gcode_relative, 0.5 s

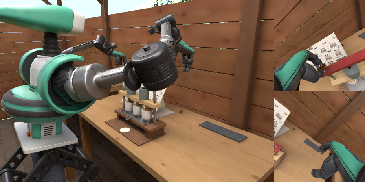R 510 -259 388, 0 0 -100, 100 -1 0, 60, tips 15 9 124, 23 84 125, 6 84 125, -10 40 66, -21 39 59. L 503 201 329, 15 -3 -99, -98 -10 -15, 8, tips 16 -35 124, 23 -59 125, 6 -57 124, -10 -43 56, -22 -42 51. Base. Camera -154 -842 553, 57 77 -28, 80 -60 -3

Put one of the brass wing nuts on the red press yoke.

T2 G91 G1 X0.1 Y-0.4 Z-4.3 A0.0 B0.0 C0.0 S0.0
